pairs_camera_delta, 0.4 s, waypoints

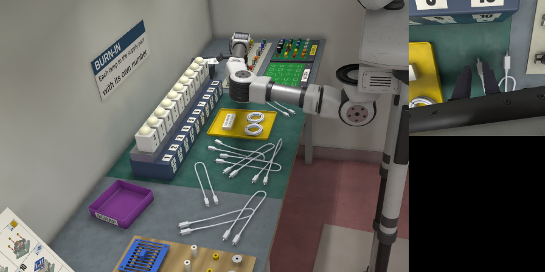R 137 -198 1830, -4 81 58, 14 -57 81, 20. Base. Camera 926, -13 -82 -56

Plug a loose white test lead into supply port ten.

position x=+19 y=+30 z=+22 rotation rx=+0.1 ry=+0.4 rz=+0.3
